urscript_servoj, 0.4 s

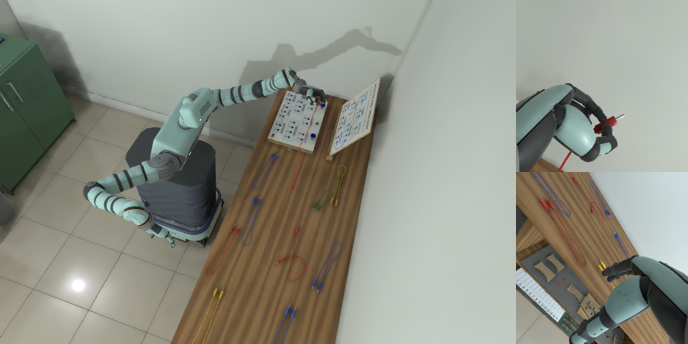R joints -62 56 99 122 132 -89 15, 244 -550 192, -1 -15 -99, 100 -1 -1, 81, tips 13 -10 103, 18 89 104, 3 90 105. L joints 123 43 -33 60 74 -70 125, 705 67 578, 48 -87 -8, -87 -49 0, 2, tips 15 -28 91, 16 -47 93, 5 -38 53. Torso joints 118. Base. Camera 730 -1020 1615, -13 55 -83, 95 31 6
servoj([-1.0801, 0.9751, 1.7272, 2.1279, 2.3058, -1.5464, 0.2551]) # right
rq_move(0) # right
set_thumb([0.013, -0.010, 0.103]) # right
set_index([0.018, 0.089, 0.104]) # right
set_middle([0.003, 0.090, 0.105]) # right
servoj([2.1525, 0.7564, -0.5726, 1.0454, 1.2924, -1.2164, 2.1777]) # left
rq_move(250) # left
set_thumb([0.015, -0.028, 0.091]) # left
set_index([0.016, -0.047, 0.093]) # left
set_middle([0.005, -0.038, 0.053]) # left
set_torso([0.118])
set_base([0.000, 0.000, 0.0000])

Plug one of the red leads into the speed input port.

servoj([2.1533, 0.7563, -0.5727, 1.0468, 1.2927, -1.2184, 2.1797]) # left
rq_move(255) # left
set_thumb([0.017, -0.040, 0.085]) # left
set_index([0.018, -0.034, 0.084]) # left
set_base([0.000, 0.000, -0.0003])
